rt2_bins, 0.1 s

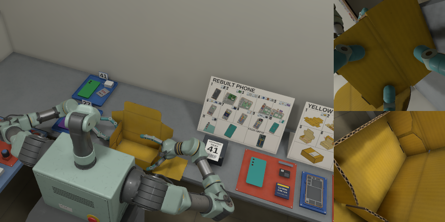R 436 -58 874, -1 88 -47, 86 25 44, 142, tips 0 -91 141, 77 44 142, -79 46 141. L 435 146 890, 0 -92 -40, 0 40 -92, 71, tips 0 43 147, 38 -22 147, -38 -22 147. Base. Camera -510 -423 2151, 68 21 -71, 35 -93 6

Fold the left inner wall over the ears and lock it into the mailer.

0 128 128 128 128 128 128 0 128 128 128 128 128 128 128 128 128 128 125 128 140 128 128 127 128 128 128 128 128 128 128 128 128 128 128 128
